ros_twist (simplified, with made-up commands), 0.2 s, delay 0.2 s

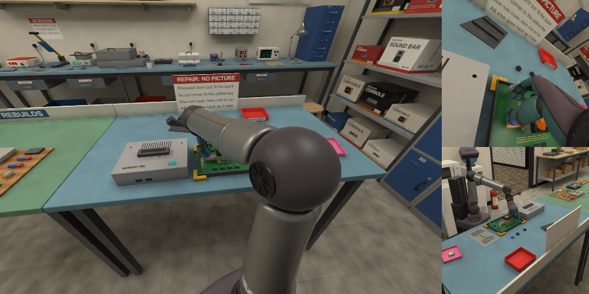R 554 -48 908, 0 0 -100, 78 -63 0, 22, tips 19 30 124, 24 67 125, 6 67 125, -10 40 66, -21 39 59. Base. Head -24 37. Camera 21 118 1341, 73 -32 -60, -41 -91 0

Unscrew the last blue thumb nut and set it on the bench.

twist: {linear: {x: -0.028, y: -0.027, z: 0.000}, angular: {x: 0.00, y: 0.00, z: 0.68}}
gripper: {position: 0.030}
thumb: {thumb_x: -0.007, thumb_y: -0.003, thumb_z: -0.001}
index: {index_x: 0.000, index_y: 0.000, index_z: 0.000}
middle: {middle_x: 0.000, middle_y: 0.000, middle_z: 0.000}
ring: {ring_x: 0.000, ring_y: 0.000, ring_z: 0.000}
little: {little_x: 0.000, little_y: 0.000, little_z: 0.000}
cmd_vel: {linear: {x: 0.000, y: 0.000}, angular: {z: 0.00}}
head: {pan: 0.00, tilt: 0.00}
